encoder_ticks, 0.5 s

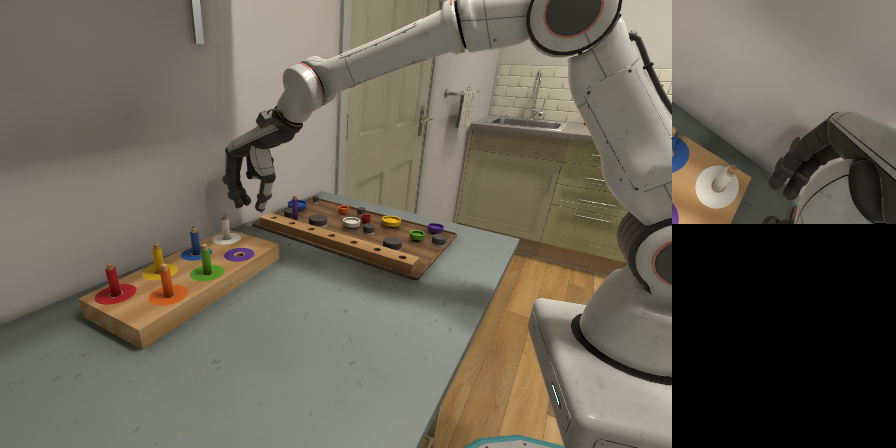R joints 11 28 83 -14 35 0, 794 -125 962, 4 0 -100, 96 -27 4, 30, tips 22 41 176, 34 92 178, 9 92 178, -14 58 92, -30 56 82. Torso joints 441. Base. Camera 405 593 1248, 24 -89 -39, -96 -27 3
2168,2366,2988,1884,2448,2045,30,22,41,176,34,92,178,9,92,178,-14,58,92,-30,56,82,441,0,0,2048

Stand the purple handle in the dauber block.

2280,2324,3026,2019,2457,1837,30,22,40,177,34,92,178,9,93,178,-14,57,93,-30,55,84,441,0,0,2048
